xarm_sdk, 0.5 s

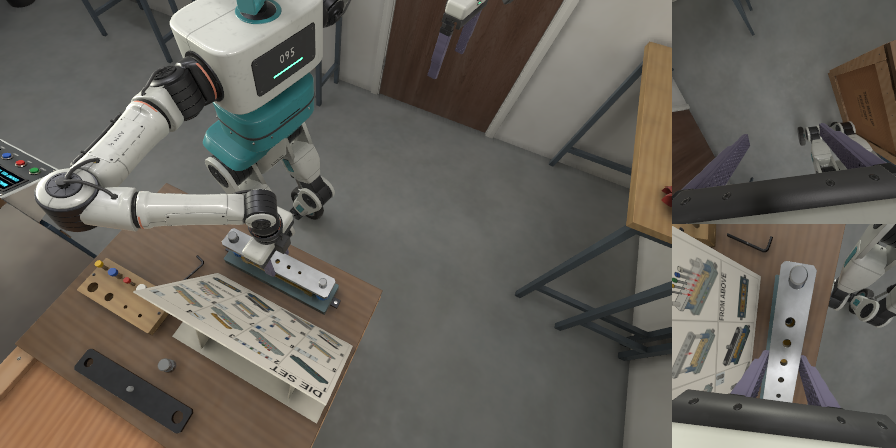R 382 -317 106, 0 0 -100, -23 97 0, 54. L 407 330 346, 0 0 -100, 0 -100 0, 128. Base. Camera 686 -488 910, -28 38 -88, 76 64 4
right.set_servo_cartesian([382.1, -316.7, 105.5, 179.8, 0.0, -166.9])
right.set_gripper_position(357)
left.set_servo_cartesian([407.1, 329.7, 345.7, -180.0, 0.0, 0.0])
left.set_gripper_position(850)
base.move(0.0, 0.0, 0.0)

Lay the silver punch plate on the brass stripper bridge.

right.set_servo_cartesian([382.1, -317.1, 92.6, 179.8, 0.2, -167.0])
right.set_gripper_position(290)
left.set_servo_cartesian([406.9, 330.0, 345.7, -180.0, 0.0, 0.0])
